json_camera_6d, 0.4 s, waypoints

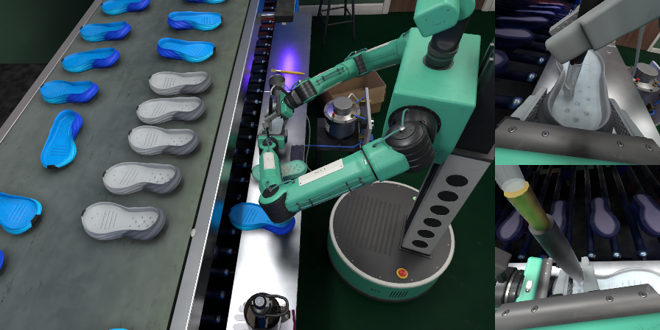R 84 -202 1557, -70 42 58, 0 -81 59, 15. L 118 -147 1626, 17 -48 86, 98 5 -17, 97. Base. Camera 1920, -11 -61 -78
{"right": {"position": [0.084, -0.202, 1.557], "rotation": [-0.714, -0.407, -0.569, -0.004, -0.811, 0.585], "gripper": 0.015}, "left": {"position": [0.118, -0.147, 1.626], "rotation": [-0.036, -0.878, -0.477, 0.984, 0.053, -0.170], "gripper": 0.097}, "base": [0.000, 0.000, 0.000]}

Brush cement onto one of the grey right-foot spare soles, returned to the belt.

{"right": {"position": [0.095, -0.245, 1.596], "rotation": [-0.716, -0.414, -0.562, -0.006, -0.802, 0.598], "gripper": 0.000}, "left": {"position": [0.118, -0.146, 1.626], "rotation": [-0.034, -0.877, -0.479, 0.984, 0.054, -0.169], "gripper": 0.091}, "base": [0.000, 0.000, 0.000]}
